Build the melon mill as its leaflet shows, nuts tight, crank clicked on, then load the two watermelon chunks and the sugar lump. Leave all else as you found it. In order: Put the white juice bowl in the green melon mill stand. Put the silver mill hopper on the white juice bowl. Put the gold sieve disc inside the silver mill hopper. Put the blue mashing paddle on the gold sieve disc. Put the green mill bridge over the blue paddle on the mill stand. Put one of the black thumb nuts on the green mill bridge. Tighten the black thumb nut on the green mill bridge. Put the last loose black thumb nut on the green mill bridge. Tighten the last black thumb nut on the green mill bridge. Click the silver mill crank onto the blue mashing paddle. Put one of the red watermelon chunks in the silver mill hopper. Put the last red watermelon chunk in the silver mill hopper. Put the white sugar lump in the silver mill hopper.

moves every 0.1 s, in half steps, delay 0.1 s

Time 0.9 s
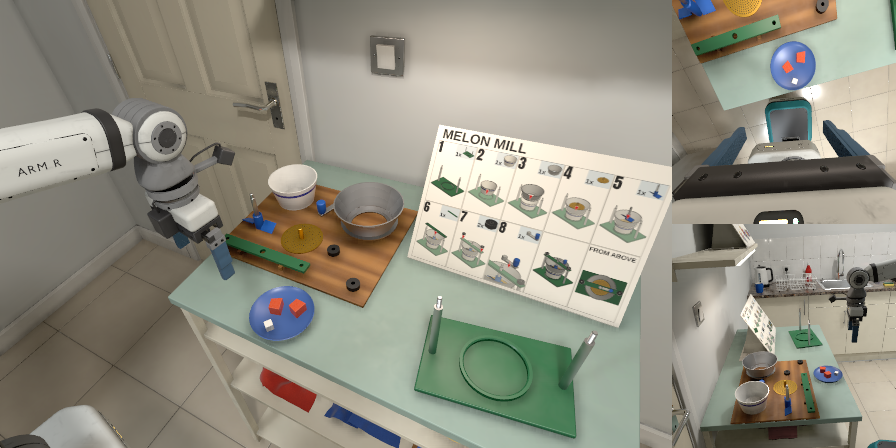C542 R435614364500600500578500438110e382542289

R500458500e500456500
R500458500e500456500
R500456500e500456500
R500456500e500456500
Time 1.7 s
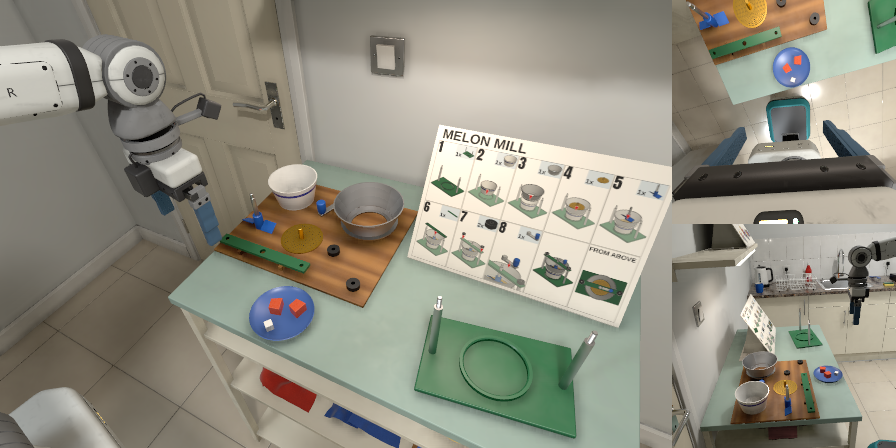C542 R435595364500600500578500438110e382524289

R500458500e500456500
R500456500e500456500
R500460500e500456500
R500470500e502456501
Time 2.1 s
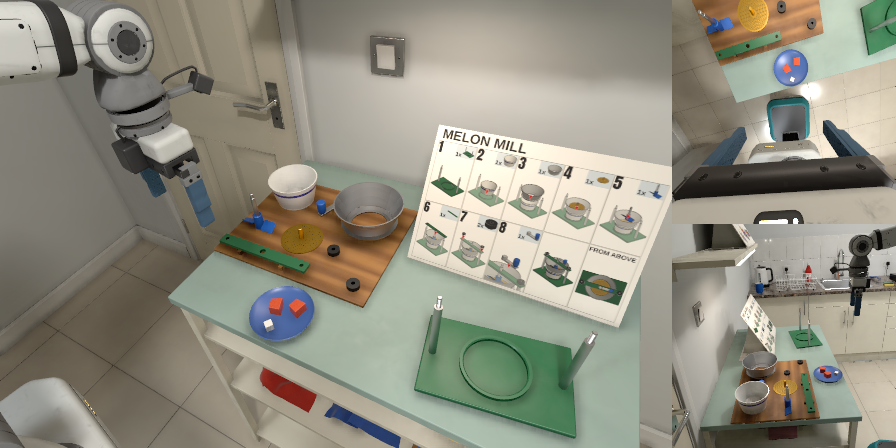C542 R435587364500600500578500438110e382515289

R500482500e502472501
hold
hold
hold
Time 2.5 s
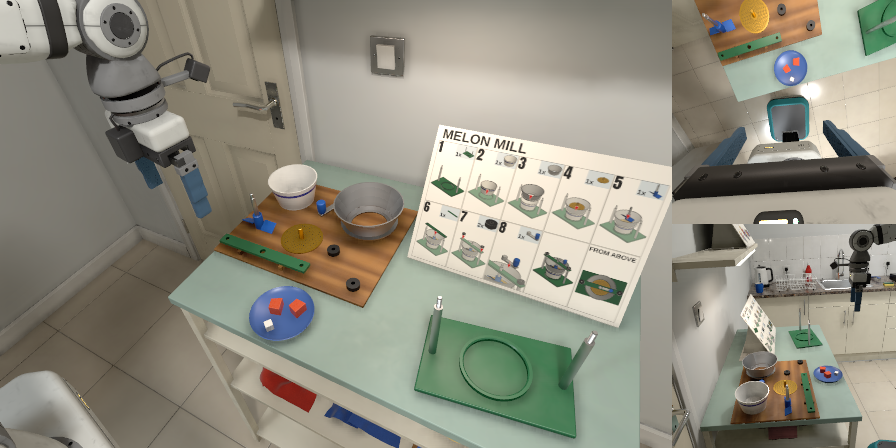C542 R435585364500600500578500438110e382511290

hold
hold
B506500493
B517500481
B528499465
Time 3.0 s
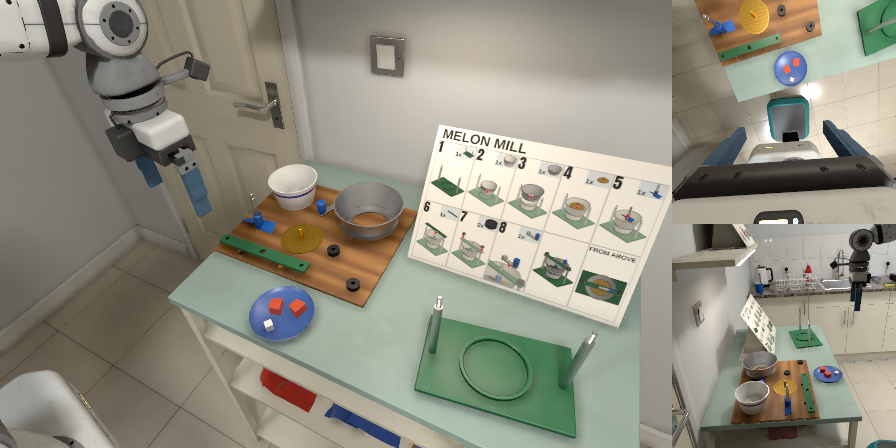C542 R438584365500600500577500437110e384511292

R507504504 B535499451
B539499443
R500498497 B537498441
B530498447
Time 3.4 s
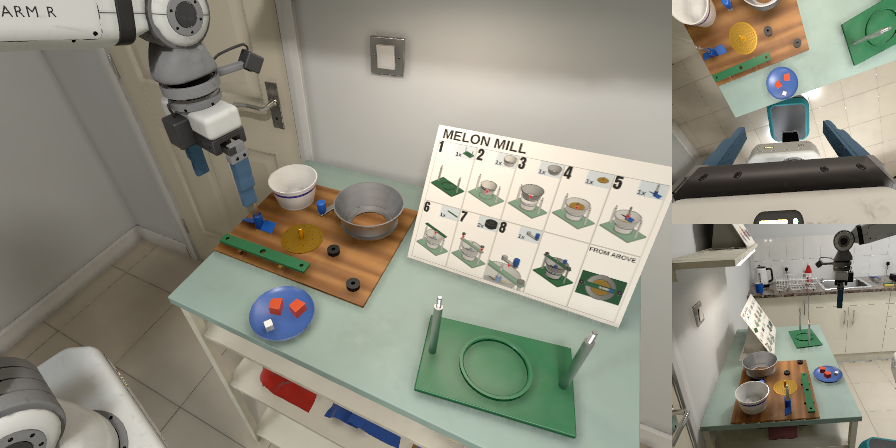C542 R456585370500600500571500430110e395511302

B517498460
hold
R495498497
R497498501
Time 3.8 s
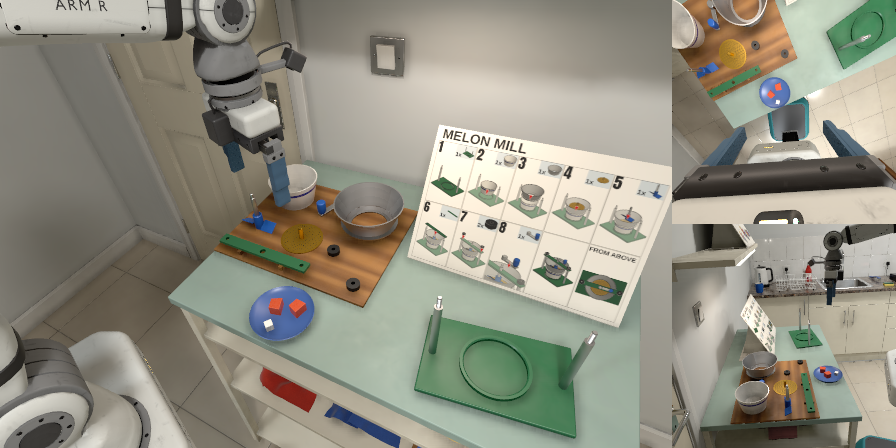C542 R463584369499600500566500425110e398511305

hold
hold
hold
R497512520500500500460 B500500500
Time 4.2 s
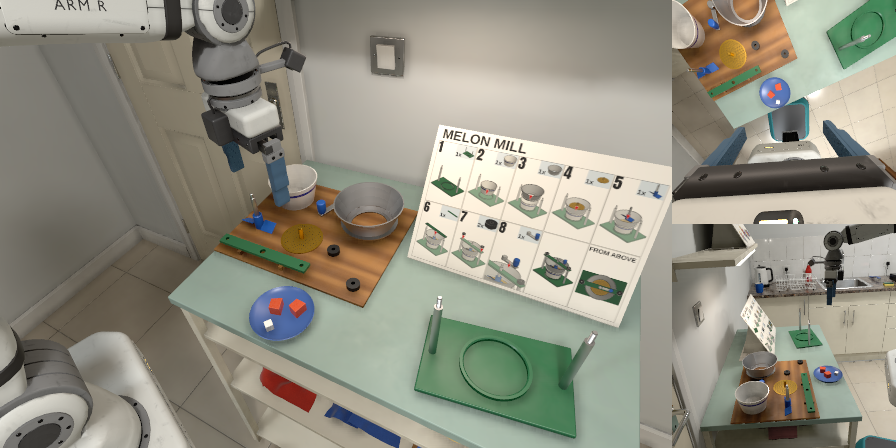C542 R463584369499600500566500425110e398511305

R498530546500500500460
R499548574500500500460
R497558594502502501460
R496566607505512503460
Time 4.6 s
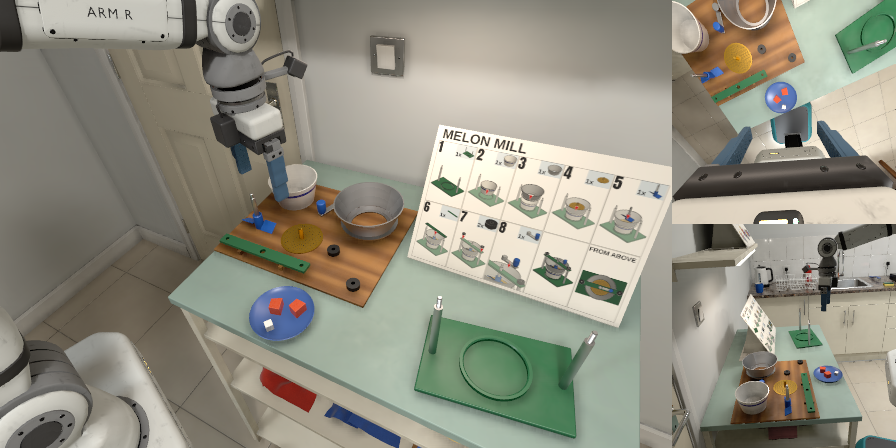C542 R463593382499600500566500425084e405512313

R495570612509520505460
R497570613512528507460
R496570615515532507468
R496572615516534508500
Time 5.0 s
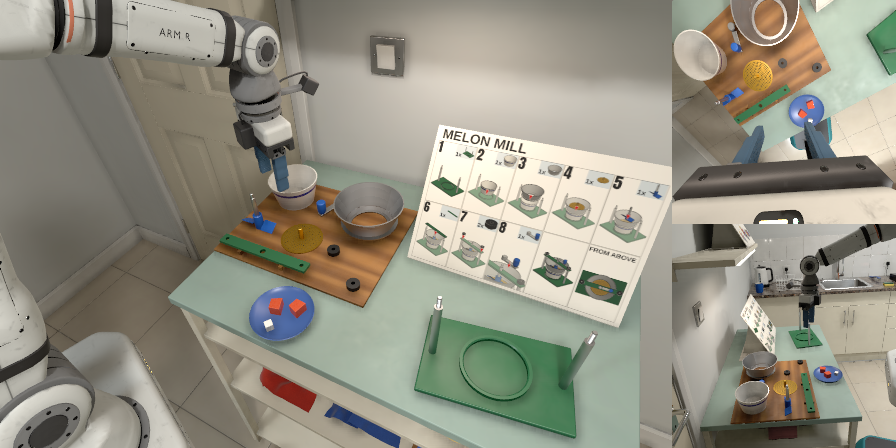C542 R462608406495600507551508414048e415516330

R496574615517534506500
R498574611516532505500
R498574611514528504500
R497576608512520503500
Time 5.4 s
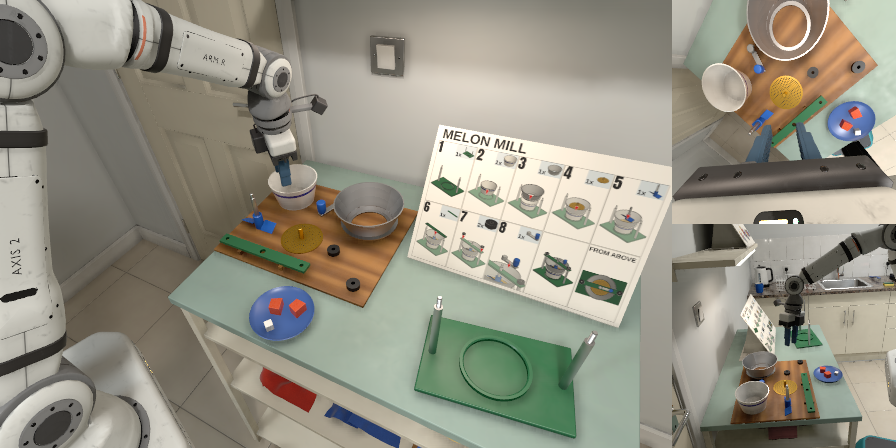C542 R461623429494598517531518407034e422524346

R498580607508512502500
R498580599504506500500
R497580590
R498566564
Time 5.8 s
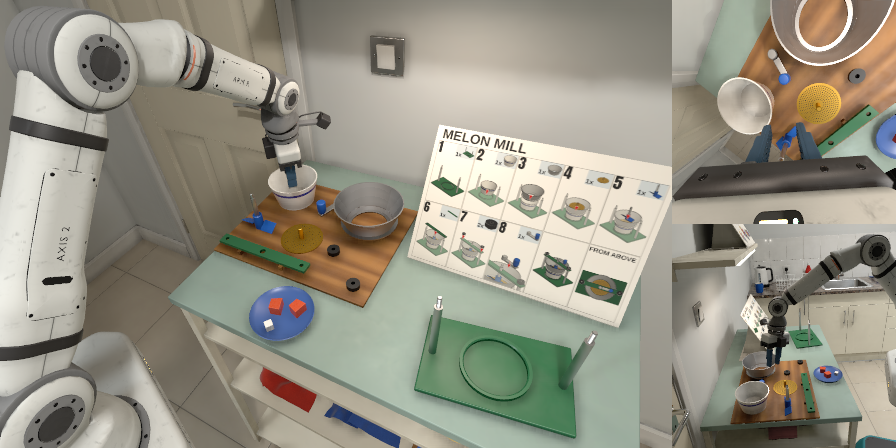C542 R460640449494598520525521405034e427537364

R499550539
R500524519
R499508506
hold
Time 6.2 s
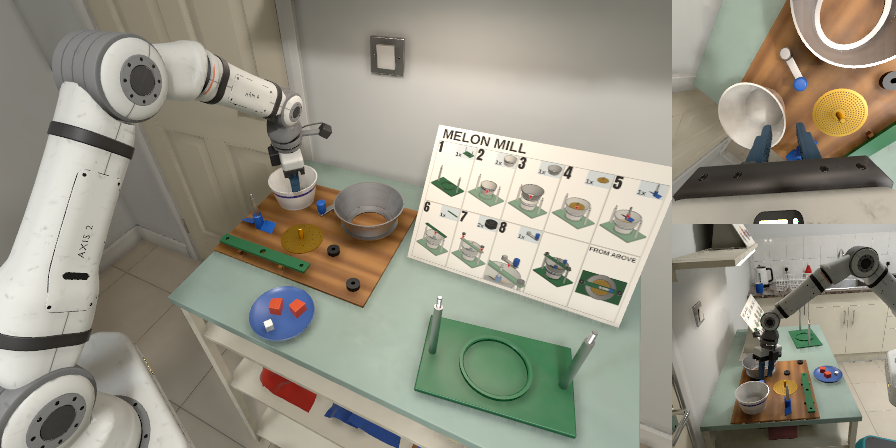C542 R460647455495598521525521406034e429542370

hold
R503518502
R504536505
R502550508
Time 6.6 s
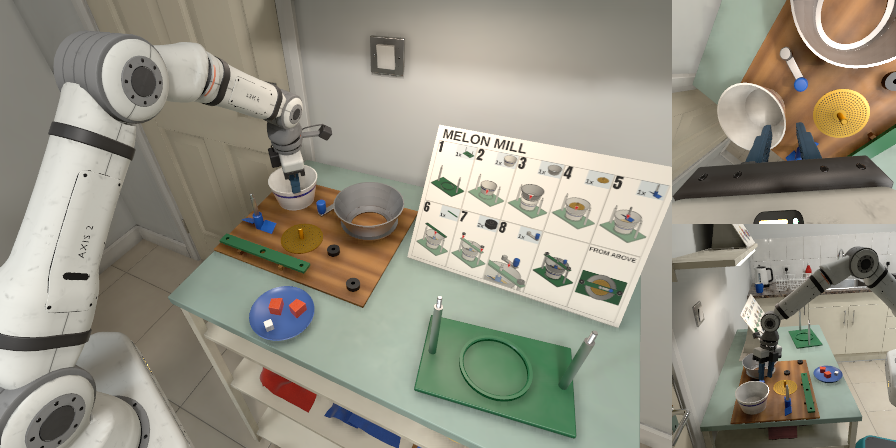C542 R460650455495598521525522406034e430544371

R499550509
R497548510
R498542508500500500466
R499524506
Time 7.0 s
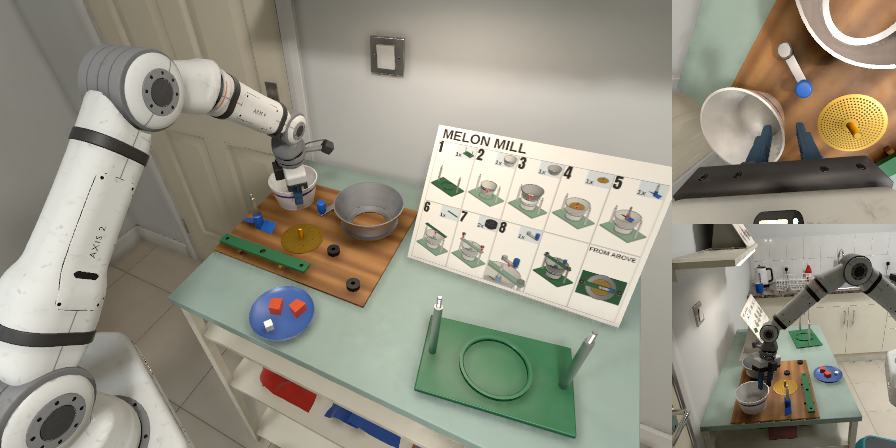C542 R460660457495598521525521406034e431549375

R499508502
hold
hold
hold
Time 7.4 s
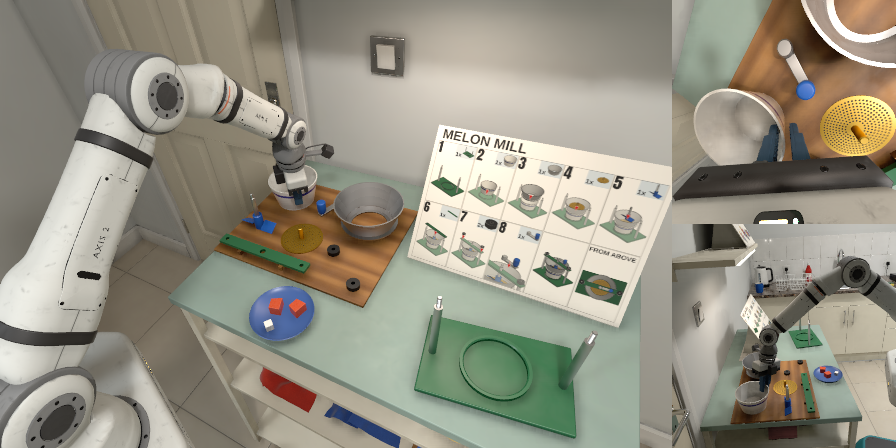C542 R460661457495598521525522406007e431550376

hold
hold
R501496498
R501476498
R503450495
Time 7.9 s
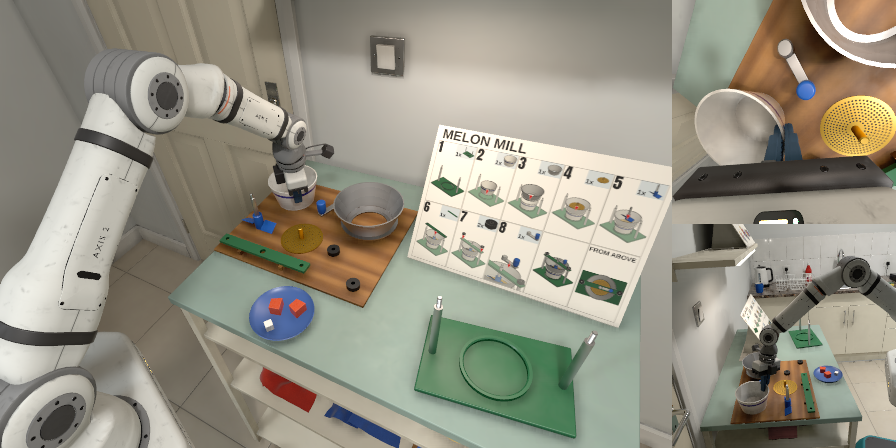C542 R460661457494598521525521406003e431549375

R517422480
R536408461
R556412438
R570430423
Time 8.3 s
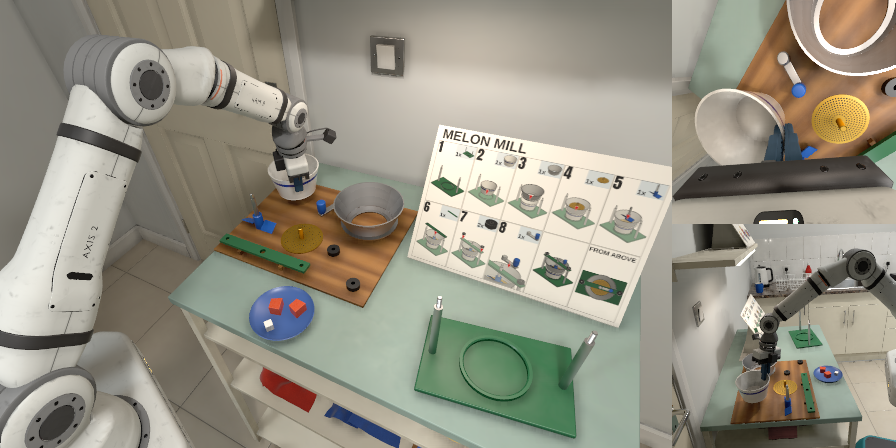C542 R465645452495598521525521406003e431540366

R579450412
R583462410
R586470409
R587476410
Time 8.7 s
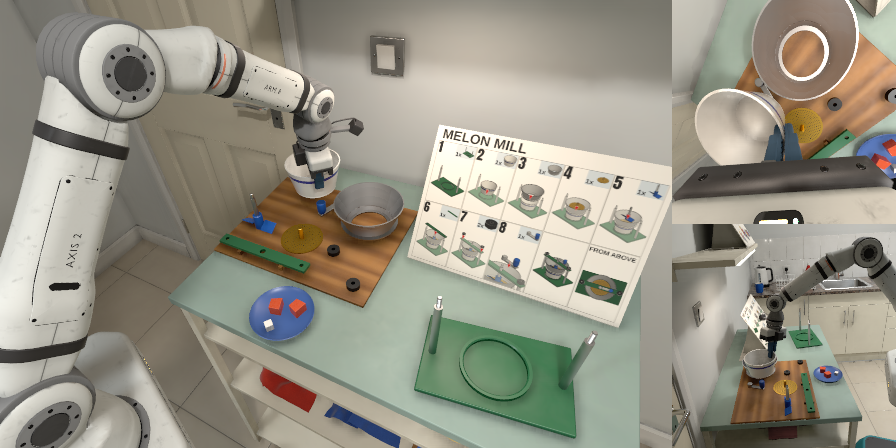C542 R481635434494598521525522406003e437534354

R590482410
R592486411
R594488412
R594492415
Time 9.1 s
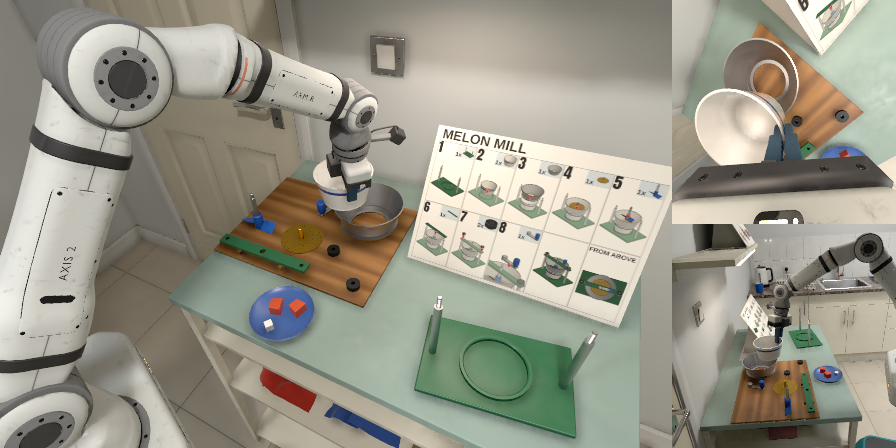C542 R500632416494598521525522406003e444532345

R598496417
R599498418501498498500
R598500417
R596500416
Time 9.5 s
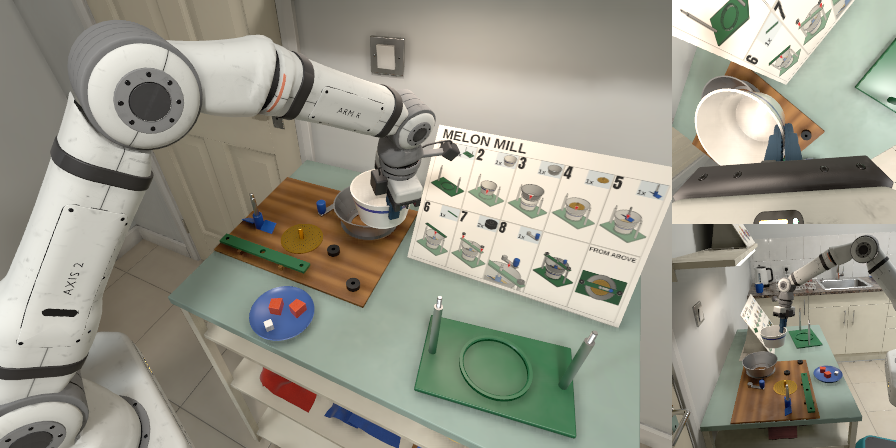C542 R520631398494598521526522406003e454536339

R592502413
R590504410
R583502403500500500500
R576502399
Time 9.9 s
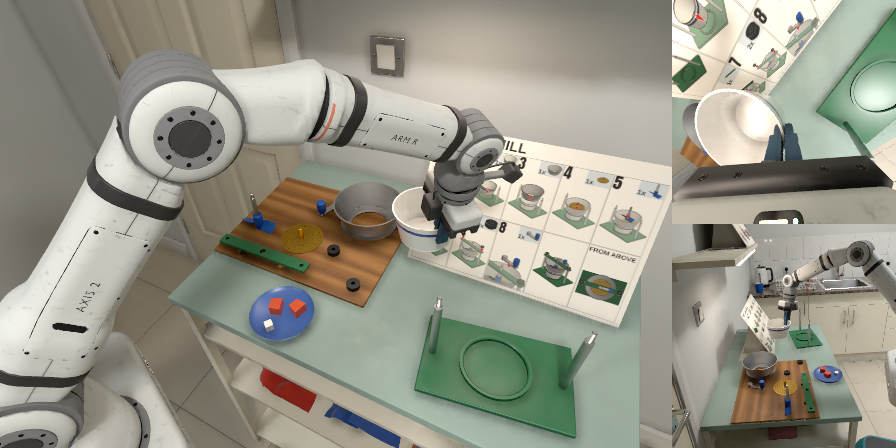C542 R540632380494598521526522406003e465542332

R566502392
R555502386
R541502380
R530506378
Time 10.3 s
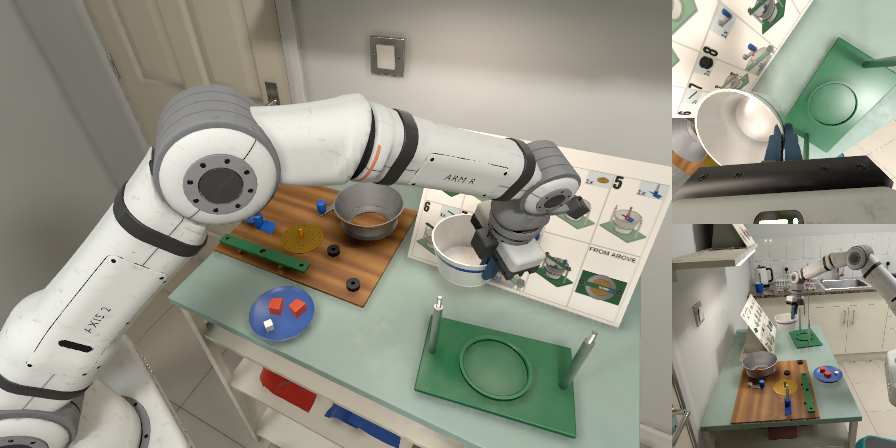C542 R553633358494598521526522406003e471546321

R521518381
R516536393
R514562412
R509580435
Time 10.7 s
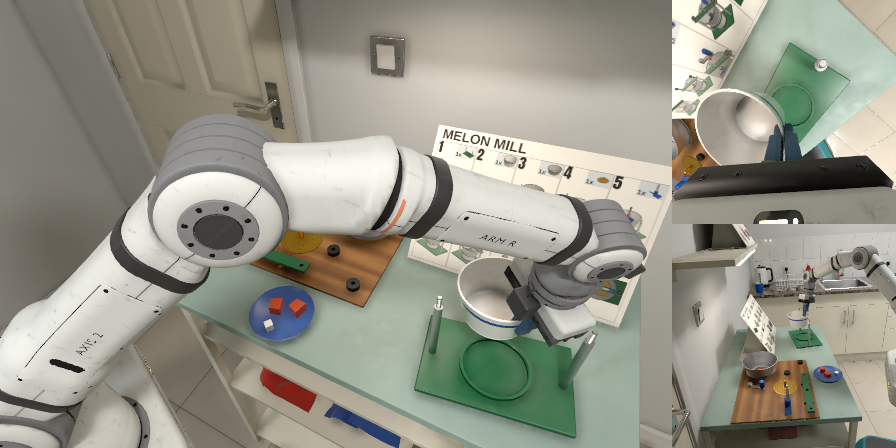C542 R558639334494598521526522406003e475548311

R506574464
R502556485
R499528497
hold
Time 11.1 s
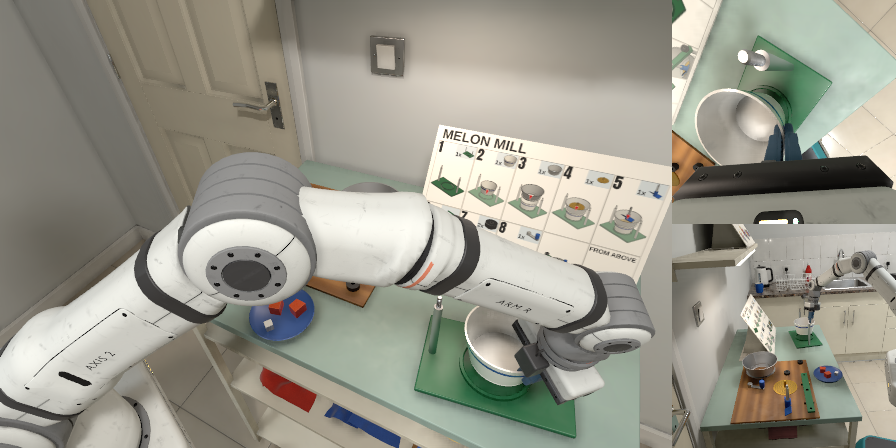C542 R559653327494598521526522406003e479553309

hold
hold
R500498500
R499504502
R497514505503500499500
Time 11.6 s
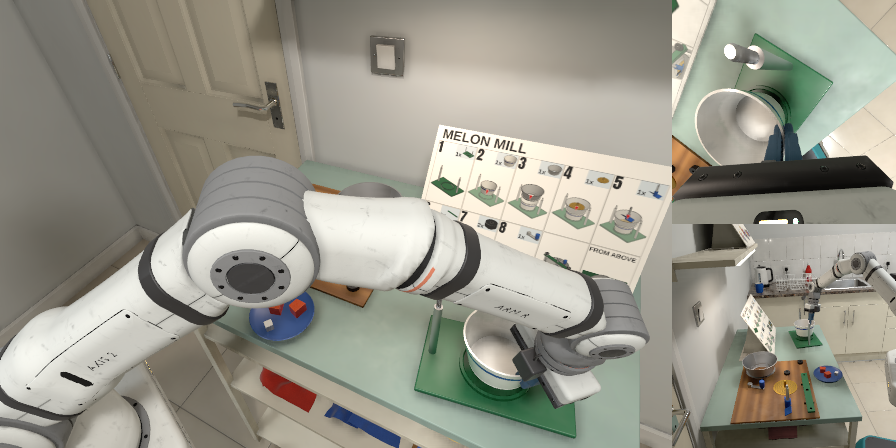C542 R559653327495598521526522406003e479553309

R497524505
R498526503
R499522502
R500516500
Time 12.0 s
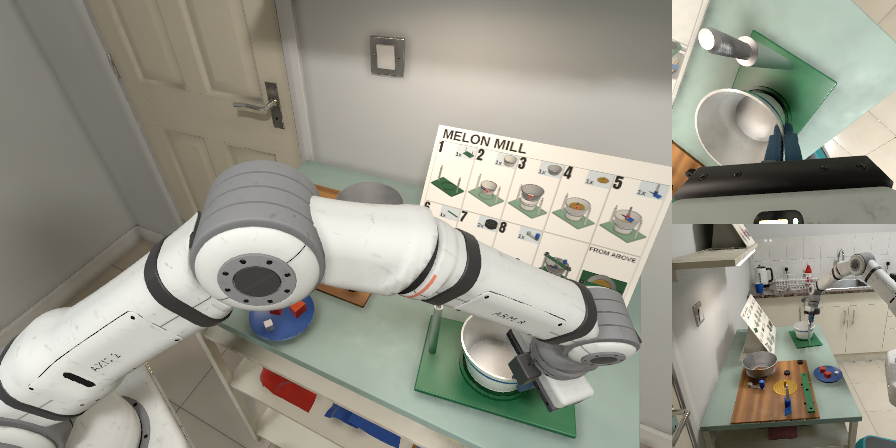C542 R558658328495598522526522406003e481555310

R498508499
hold
R500500500
R500500500
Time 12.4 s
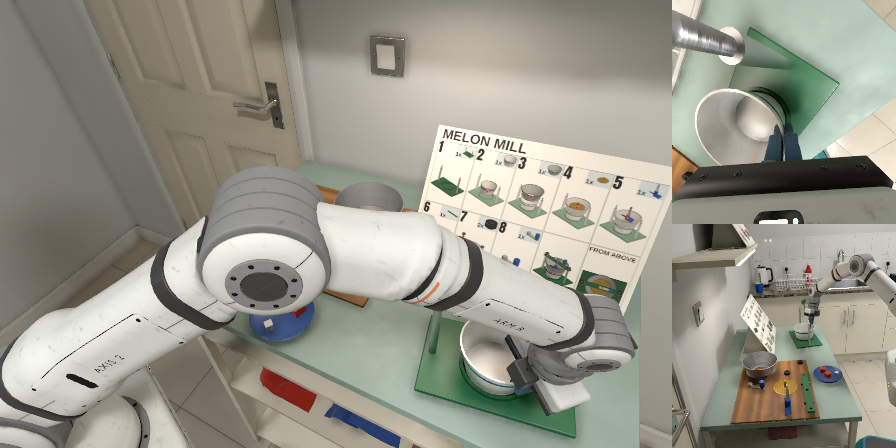C542 R558660328495597522526523406003e481556309

hold
R500502500500500500517
R500500500
R501488498
R501466494
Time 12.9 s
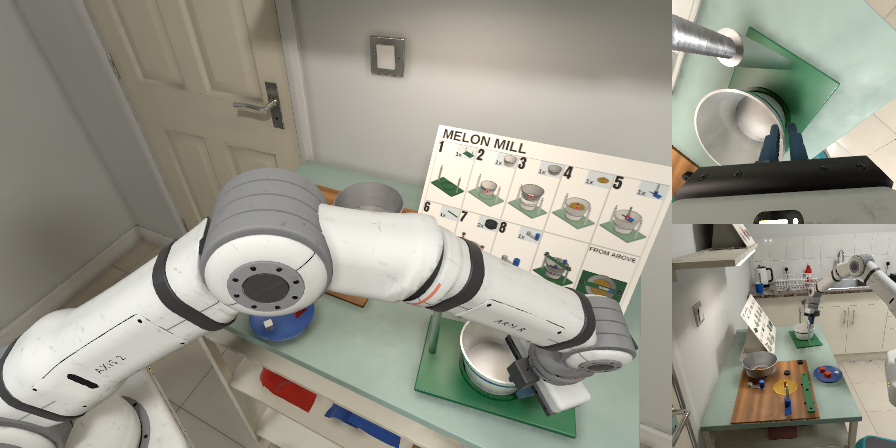C542 R558660328494597522526523406020e481556309

R501446491
R498432492
R487428513
R472428546
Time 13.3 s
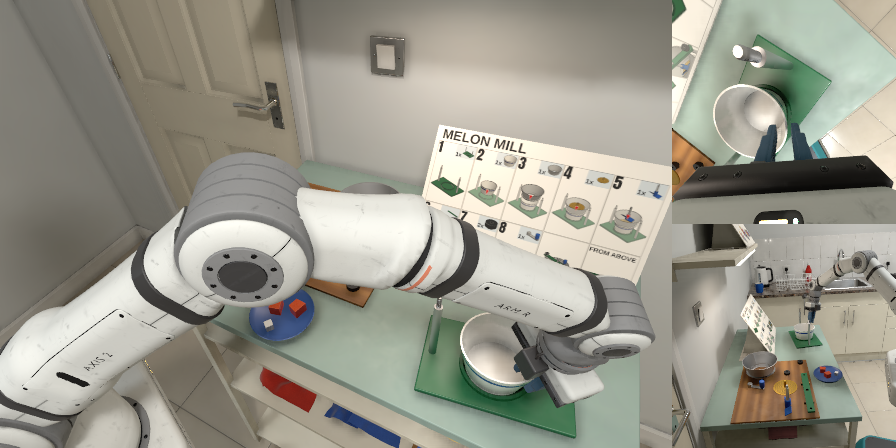C542 R558647328495597522526523406020e477550309

R458434577500500500514
R448442593502500501500
R446454600504500500500
R443466606508500502500
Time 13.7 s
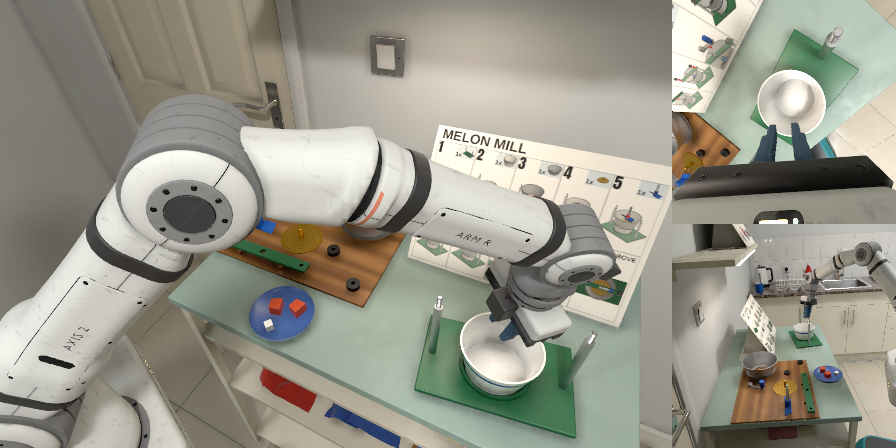C542 R548635345495597523526524406029e467540316

R441480612510500503500
R440494613510500503500
R440506613510500503500
R440512613511500505500
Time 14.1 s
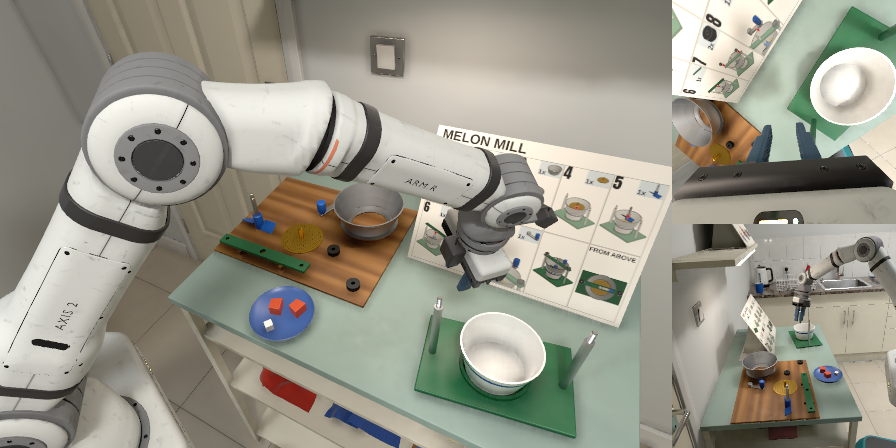C542 R535633369493595529526530408034e460536325

R441516612511500505500
R441520612512500503500
R441522612512502503500
R441524612510502503500
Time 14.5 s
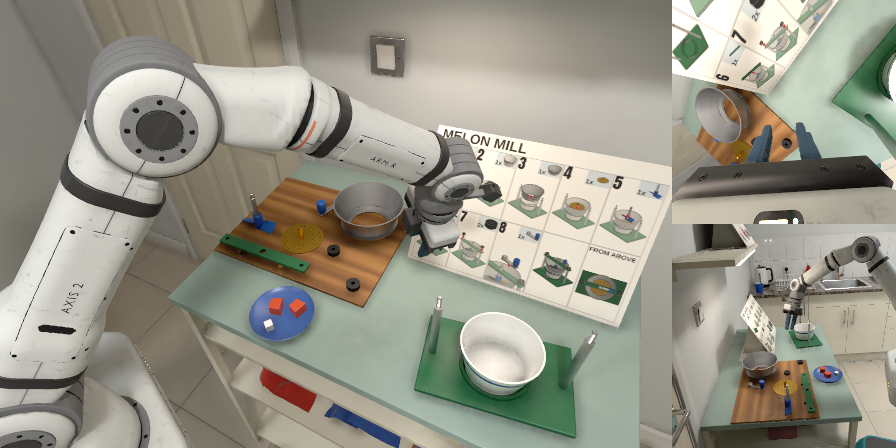C542 R523637392491593536524538411034e457536334

R444528607508500502500
R448534602508500502500
R458536584506500501500
R471536559
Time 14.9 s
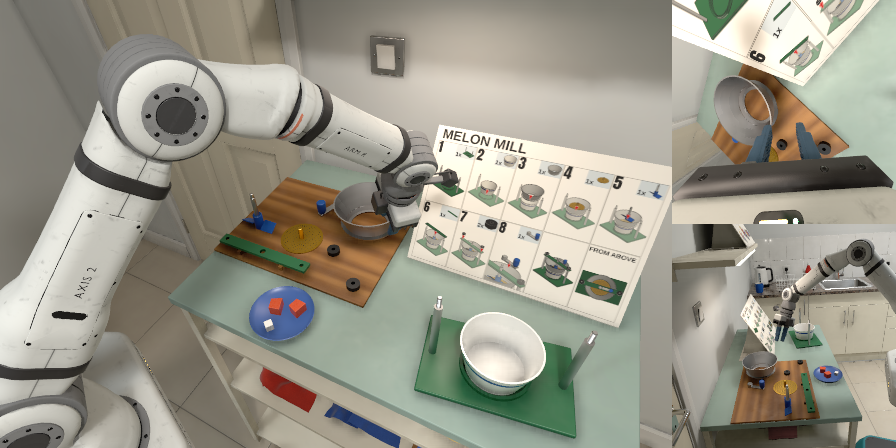C542 R512644412489591540523542412034e455539344

R486526534
hold
hold
R499498497
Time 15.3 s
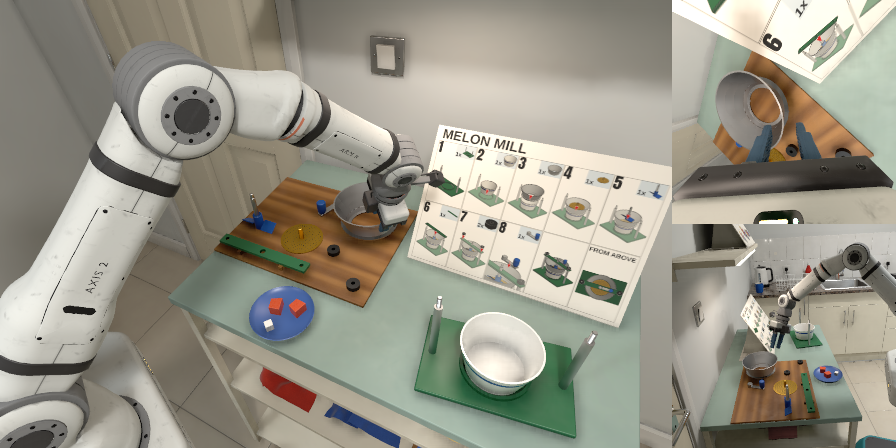C542 R510647417489591541523542412034e455541347

hold
R501508505
R502522515
R500538523
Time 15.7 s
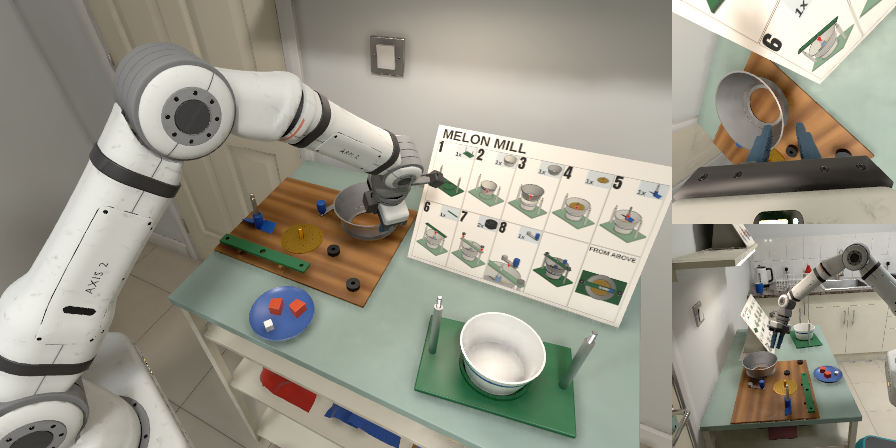C542 R510649418489591541523542412034e456542348

R498548527
R494548525
R495544520
R496532514500500500466
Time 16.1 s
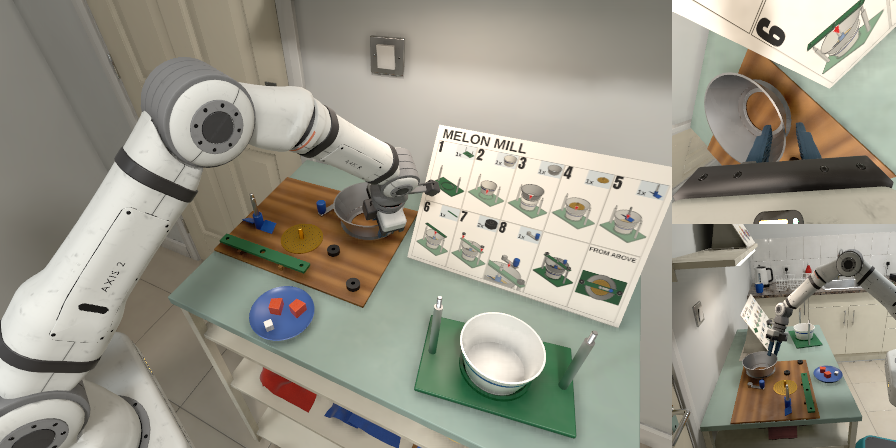C542 R509659423489591541523542412034e459548353

R499514506
hold
hold
hold
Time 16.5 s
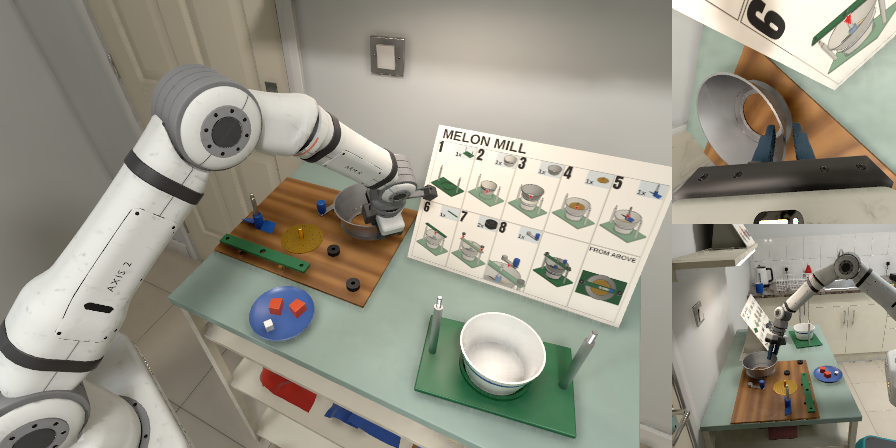C542 R509661424489591541523542412015e459549354

R500500500
hold
hold
R500486500
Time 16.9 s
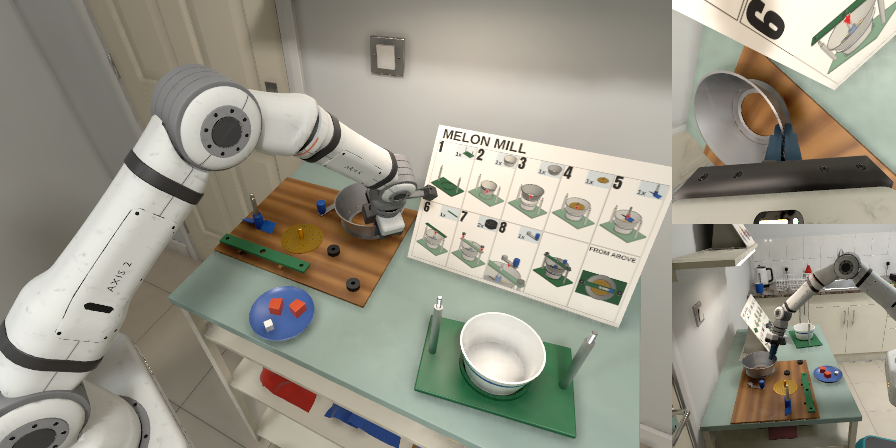C542 R509661424489591540523542412002e459549354

R501466498
R502438485
R505416461
R507412434
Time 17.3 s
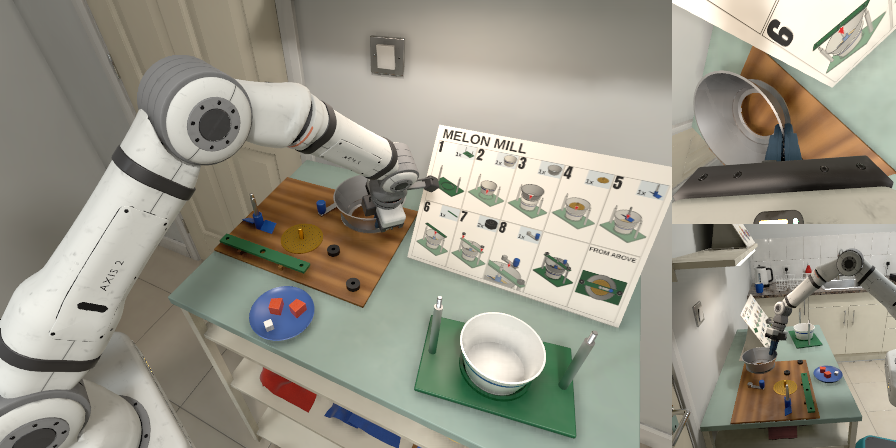C542 R510650420489591540523542412002e456543349

R509422412
R519438399
R531448395
R546458394
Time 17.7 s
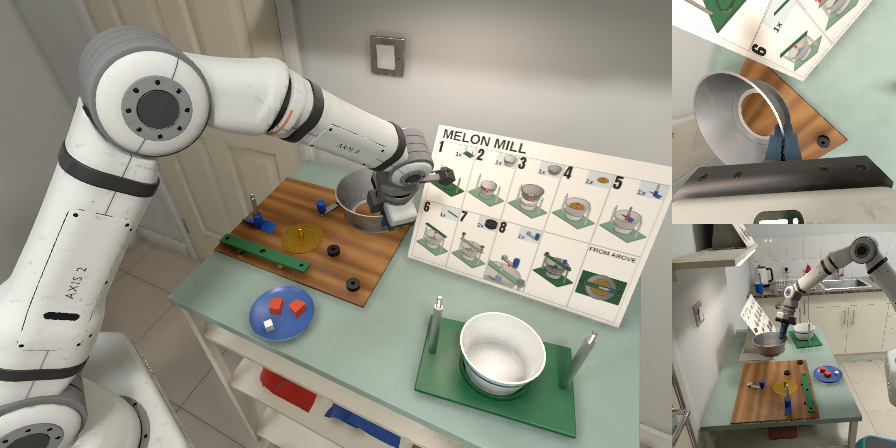C542 R514636401489591541523542412002e452534336

R558466397
R568474401
R576476406
R579480408
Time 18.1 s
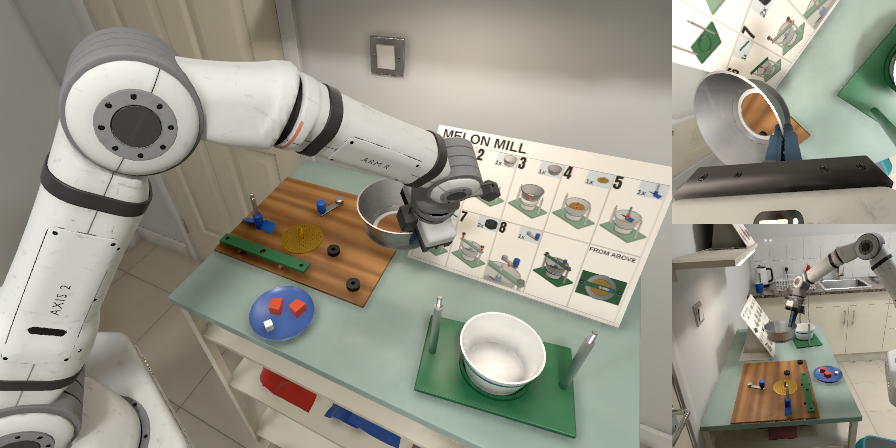C542 R527630381489591541523542412002e457534327

R583484410500498500500
R583486410
R584488408
R581490406
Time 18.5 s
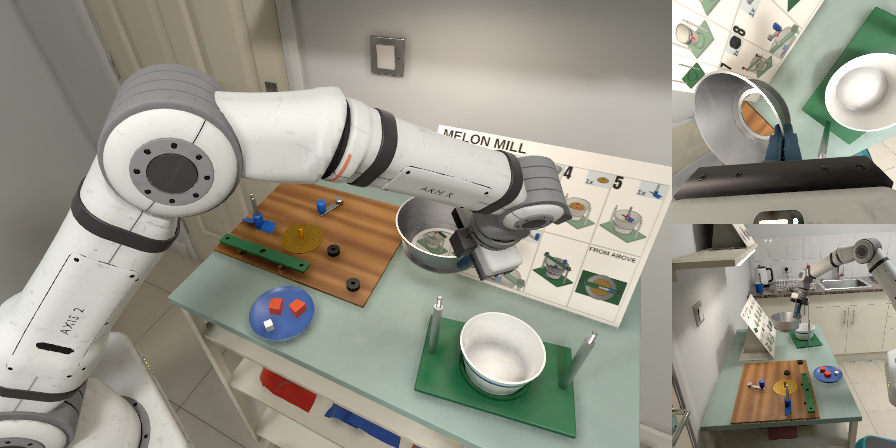C542 R545627362488591540524542413002e467540319

R574492405
R564500403
R551508397
R529520398
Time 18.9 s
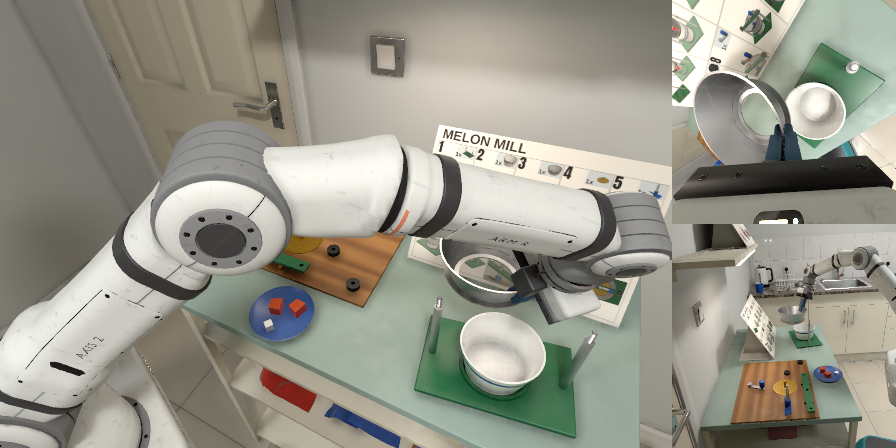C542 R559627342488591540524542413002e476549310

R507536404
R495544424
R491546453
R496534479
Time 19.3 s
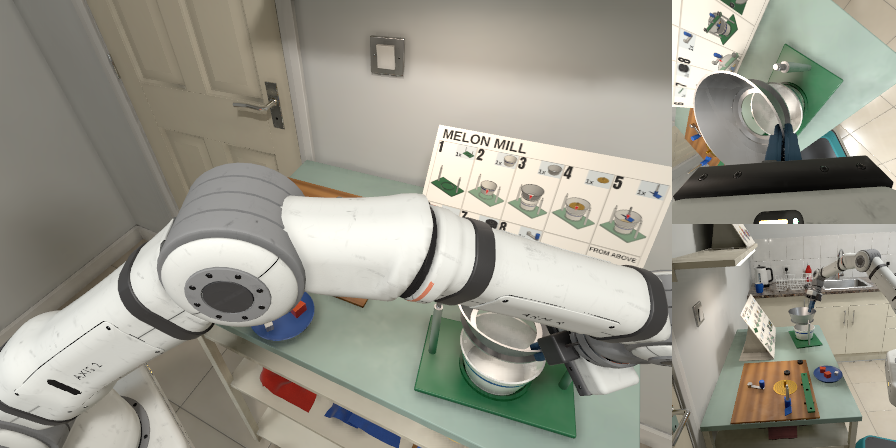C542 R559636326489591541524542413002e478551303

hold
hold
hold
hold
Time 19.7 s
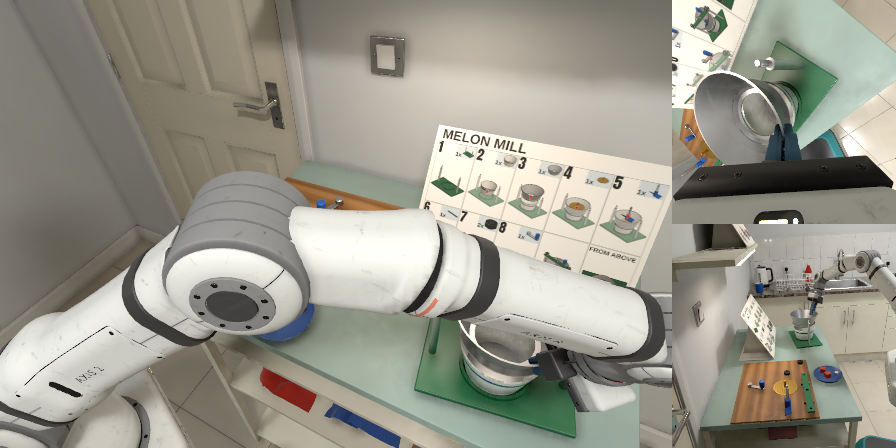C542 R559638325489591540524542413002e478552302

R498510499499500497500
R497522498498500496500
R496528500
R498526499
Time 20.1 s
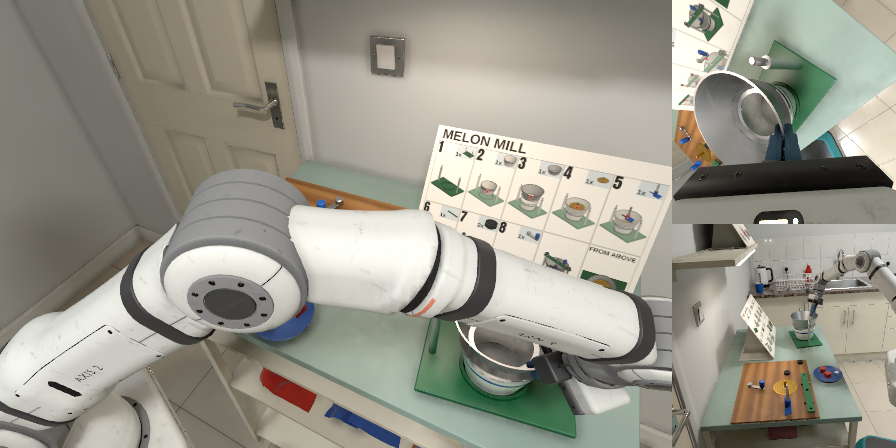C542 R559642325490592539525540412002e478552303

R500520500
R500514500500500500500
hold
hold
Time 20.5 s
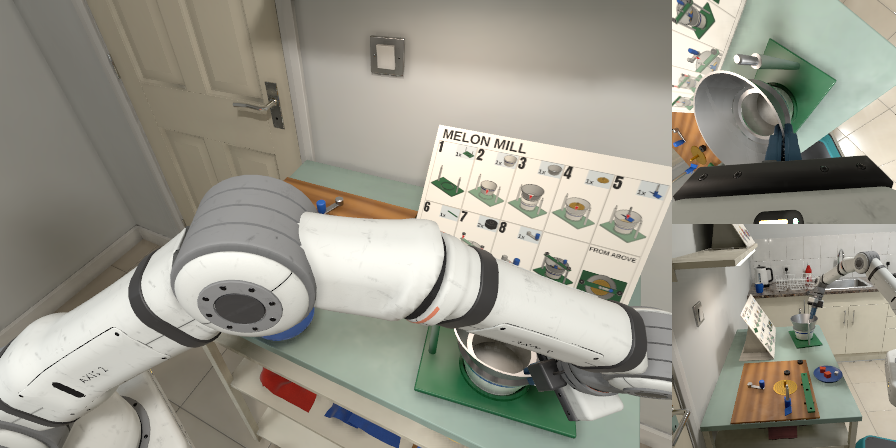C542 R559645325490592539525540412002e479553303

hold
R500500500500500500518
R501496498
R502480492
R503460483
R501442479500498500500
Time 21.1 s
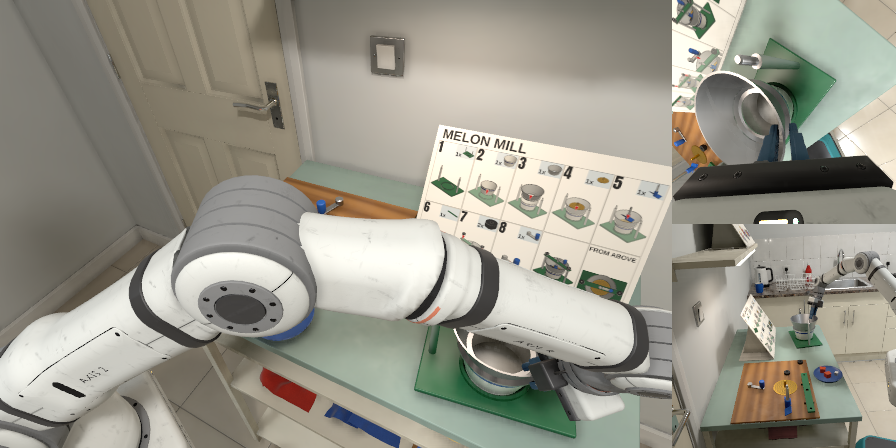C542 R559643324490592539525540412020e479552302

R493432484498496499500
R471428508496490500500
R448430536492486498516
R428438561490480497500
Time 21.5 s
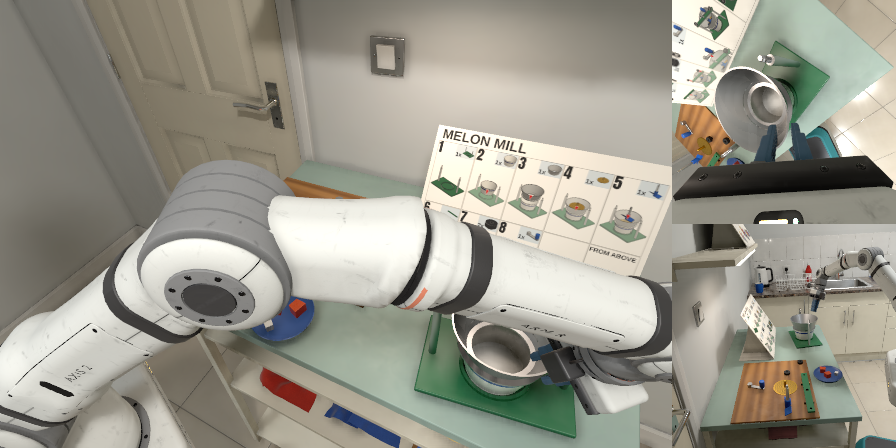C542 R556629323489592536529538412020e472544304

R419450575489478495500
R417468583489474495500
R420484589487472494500
R422498593487472494500
